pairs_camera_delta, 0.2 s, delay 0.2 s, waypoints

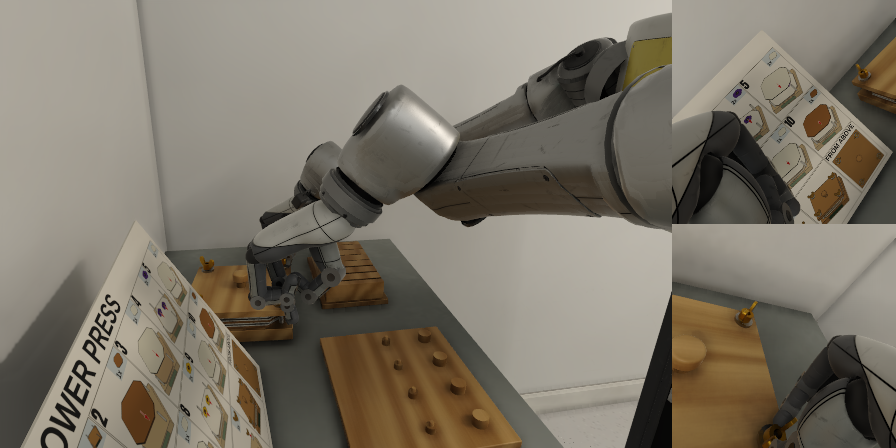R -115 72 899, -2 94 34, -84 -20 50, 5, tips 16 34 134, 17 62 135, 7 48 70, -11 45 61. L -50 103 492, -2 94 33, 99 6 -11, 0, tips 23 -48 87, 19 -51 134, 6 -47 81, -11 -44 72. Base. Camera 454, 2 -94 -33

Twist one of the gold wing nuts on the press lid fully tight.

R: position x=+0 y=+0 z=-1 rotation rx=-0.2 ry=+2.9 rz=+1.0 grip=-5 thumb thumb_x=+2 thumb_y=+21 thumb_z=-7 index index_x=+3 index_y=-18 index_z=-7 middle middle_x=+0 middle_y=+1 middle_z=-2 ring ring_x=+0 ring_y=+0 ring_z=+0 | L: position x=+0 y=+0 z=+0 rotation rx=-0.1 ry=-0.1 rz=+0.2 thumb thumb_x=+0 thumb_y=+0 thumb_z=+0 index index_x=+0 index_y=-1 index_z=+1 middle middle_x=+0 middle_y=+0 middle_z=+0 ring ring_x=+0 ring_y=+0 ring_z=+1
